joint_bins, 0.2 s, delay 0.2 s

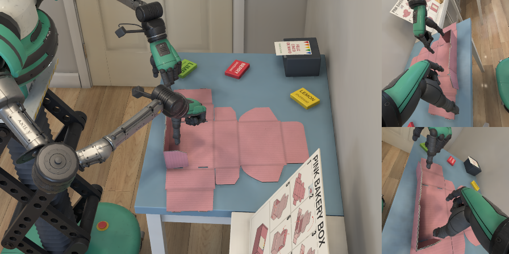R joints 49 39 -63 100 68 -57 -16, 454 -39 939, 0 0 -100, 41 91 0, 56, tips 15 -2 124, 15 95 126, 6 43 75, -10 41 66, -21 39 60. L joints 18 59 -35 124 65 -60 -15, 368 148 950, -2 2 -100, -51 86 3, 69, tips 15 11 124, 15 -104 124, 6 -44 74, -10 -40 66, -21 -39 59. Torso joints 368. Base. Camera 623 -1271 2080, -9 73 -67, 100 8 -5

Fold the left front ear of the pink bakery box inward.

123 126 126 122 125 135 124 149 128 128 128 128 128 128 128 128 128 128 128 128 128 128 128 122 136 130 131 130 135 127 185 128 128 128 128 128 128 128 128 128 128 128 128 128 128 128 128 128 128 128
